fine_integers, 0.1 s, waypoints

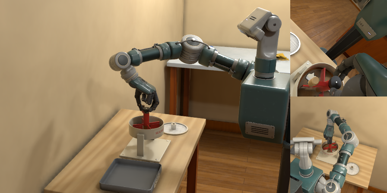R 495 76 189, 0 2 -100, -95 -31 0, 23, tips 16 28 124, 24 66 125, 6 65 124, -10 43 56, -22 42 51. Base. Camera -152 1510 826, 39 -85 -35, -91 -41 0
49453,7635,18940,-25312,18332,276,2252,1581,2824,12412,2358,6639,12549,647,6513,12421,-1012,4262,5595,-2189,4157,5097,0,0,0

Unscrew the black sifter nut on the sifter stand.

49461,7463,18992,-25702,17944,31,2266,1494,2771,12411,2361,6745,12547,647,6663,12421,-1049,4196,5652,-2077,4002,5145,-8,-57,0
